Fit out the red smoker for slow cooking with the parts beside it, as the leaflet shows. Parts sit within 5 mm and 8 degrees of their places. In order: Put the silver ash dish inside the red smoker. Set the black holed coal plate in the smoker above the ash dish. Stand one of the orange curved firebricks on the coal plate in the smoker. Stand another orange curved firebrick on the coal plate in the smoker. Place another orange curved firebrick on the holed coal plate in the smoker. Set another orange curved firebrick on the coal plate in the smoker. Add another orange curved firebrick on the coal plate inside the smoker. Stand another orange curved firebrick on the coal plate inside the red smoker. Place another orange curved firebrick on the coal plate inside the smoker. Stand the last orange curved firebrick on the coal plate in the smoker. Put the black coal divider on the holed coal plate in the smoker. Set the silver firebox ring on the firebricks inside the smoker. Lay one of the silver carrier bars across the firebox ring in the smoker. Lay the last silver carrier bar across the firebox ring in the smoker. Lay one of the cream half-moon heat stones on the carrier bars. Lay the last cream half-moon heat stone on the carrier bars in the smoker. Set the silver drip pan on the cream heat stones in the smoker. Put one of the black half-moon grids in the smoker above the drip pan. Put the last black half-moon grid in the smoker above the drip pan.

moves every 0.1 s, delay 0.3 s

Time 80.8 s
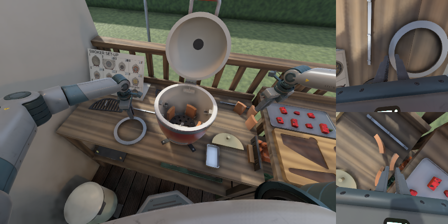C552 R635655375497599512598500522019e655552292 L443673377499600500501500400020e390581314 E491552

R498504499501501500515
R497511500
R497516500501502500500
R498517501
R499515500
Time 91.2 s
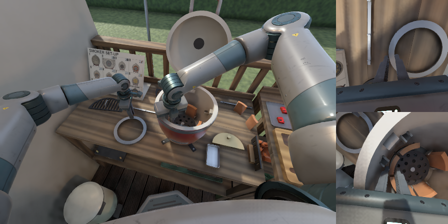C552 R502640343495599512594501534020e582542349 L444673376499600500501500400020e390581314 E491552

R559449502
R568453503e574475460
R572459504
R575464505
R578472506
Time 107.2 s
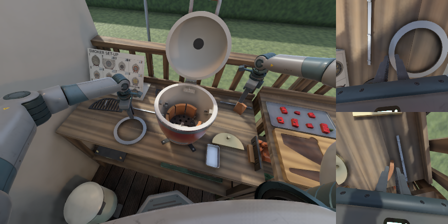C552 R616656394500600500563500577020e638556317 L443673376499600500501500400020e390581314 E491552

R499504499500500500514
R498511500
R498516499
R498517499
R499515499
R500513499
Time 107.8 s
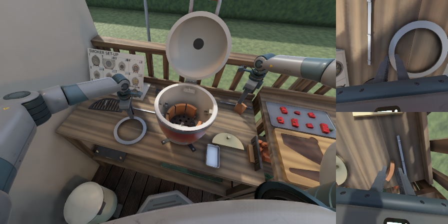C552 R615657394500600500563500577034e637557318 L443673376499600500501500400020e390581314 E491552

hold
hold
hold
hold
R499499498500500500466
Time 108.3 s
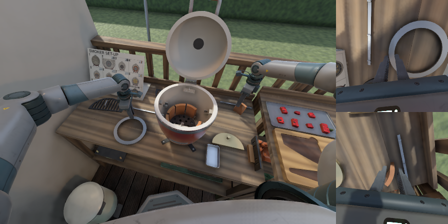C552 R615664394500600500563500578034e636560319 L443673376499600500501500400020e390581314 E491552

hold
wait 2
R499492499
R500480499
R499461499e505482496
R497443497e508473493
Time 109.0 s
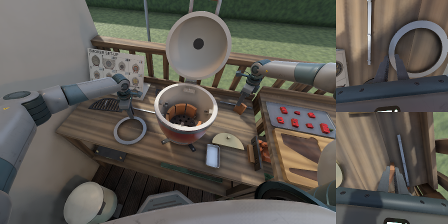C552 R615664394500600500563500578014e636560319 L443673376499600500501500400020e390581314 E491552

R494429494500501500500
R491420490500502500500
R487416486500504500500
R482415482500506500500
R476417477499509500500
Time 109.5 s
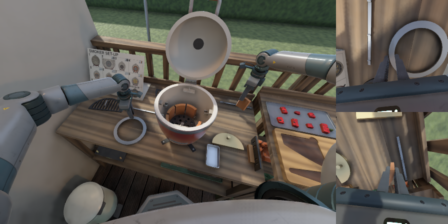C552 R614648393500600500563500577014e639553316 L443673376499600500501500400020e390581314 E491552

R470420473499511500500e503471492
R462426470499512500500
R453433468499513500500
R442444468499513500500
R433454468499513500500
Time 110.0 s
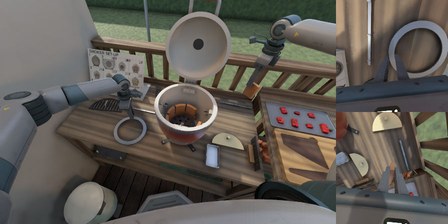C552 R607614386500600501571500571014e644541309 L443673376499600500501500400020e390581314 E491552

R425465470499513500500e476476523
R419475471499514500500e470476528
R416484473499514501500e463476533
R414492474500513501500e458480536
R417501475500512501500e455483536
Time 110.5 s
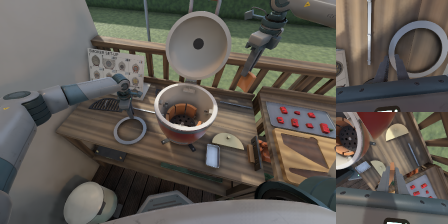C552 R583590373500600501583499556014e641530311 L443673377499600500501500400020e390581315 E491552

R423511475500510501500e454488535
R440525478499508501500
R463539482499507501500
R485555488
R500570492
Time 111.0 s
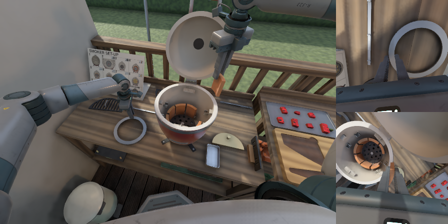C552 R549588363501600501592499540014e625521325 L443673376499600500501500400020e390581314 E491552

R505575495e502538508
R504570496500501500500e499534508
R501558497
R499546498
R499535498
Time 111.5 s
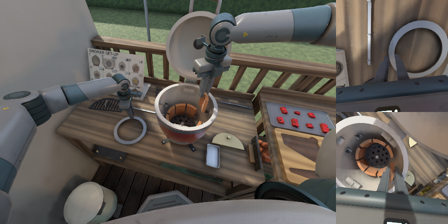C552 R541608359500600500594500534014e620531331 L444673376499600500501500400020e390581314 E491552

R499526499
R500517499
hold
R499502499
hold
